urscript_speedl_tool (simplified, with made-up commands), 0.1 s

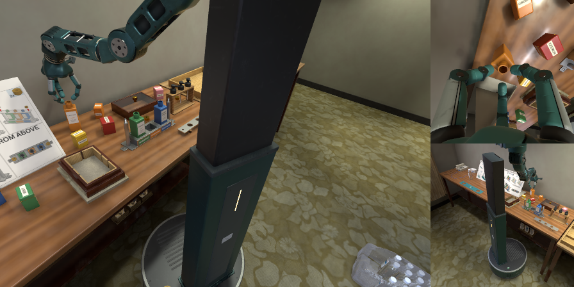R -541 479 834, 0 100 0, 79 0 -62, 36, tips 0 -26 152, 22 13 152, -22 13 152. Base. Camera 634, 7 61 79, 99 -12 0

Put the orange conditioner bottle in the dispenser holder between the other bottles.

speedl(in_tool([0.007, 0.006, 0.041, 0.00, 0.00, 0.00]), a=5)
rq_move(193)
set_thumb([0.000, 0.000, 0.000])
set_index([0.000, 0.000, 0.000])
set_middle([0.000, 0.000, 0.000])
set_base([0.000, 0.000, 0.00])
